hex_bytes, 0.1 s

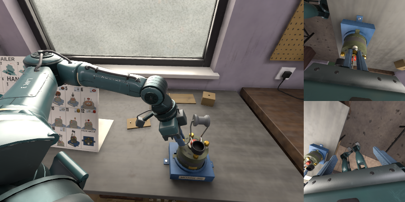R 396 244 37, 0 100 1, 57 0 -82, 110. L 97 379 279, 44 90 -7, 15 1 99, 14. Base. Camera 528, 0 61 79, 100 0 0

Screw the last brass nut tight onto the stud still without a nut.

8008008008008008000008018117F98E98039EFFEF800800800
